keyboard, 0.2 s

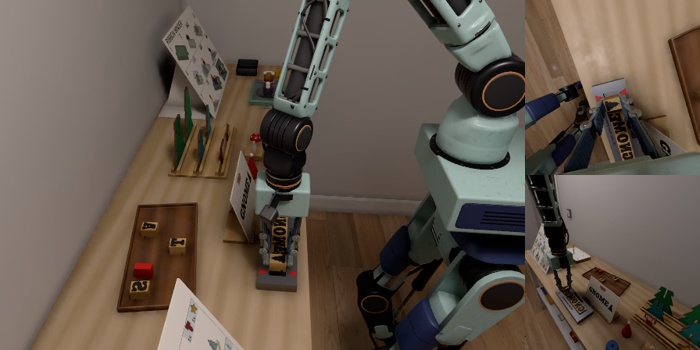R 51 627 627, 0 100 0, -100 0 6, 33. Base. Camera 1489, 2 57 82, 100 -3 0

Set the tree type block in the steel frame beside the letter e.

> f1 x33
